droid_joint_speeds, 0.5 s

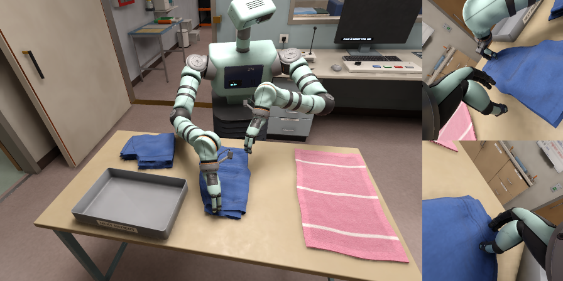R joints 71 29 -28 62 54 -81 49, 735 -172 20, 3 0 -100, 100 5 3, 36, tips 13 15 105, 18 64 105, 3 64 105. L joints 80 31 -48 104 79 -105 80, 541 -26 102, 0 0 -100, -88 48 0, 49, tips 12 -9 105, 18 -70 105, 3 -70 105. Torso joints 158. Base. Camera 1223 -174 653, -80 0 -60, 3 100 -5

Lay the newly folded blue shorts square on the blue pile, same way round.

[0.04, 0.07, 0.09, 0.22, 0.15, -0.34, 0.17, 0.31, 0.000, -0.006, 0.000, 0.000, 0.008, 0.000, 0.000, 0.005, -0.001, 0.03, -0.04, 0.01, -0.13, -0.02, 0.04, -0.08, 0.32, 0.000, 0.000, 0.000, 0.000, 0.000, 0.000, 0.000, 0.000, 0.000, 0.000, 0.000, 0.000, 0.000]
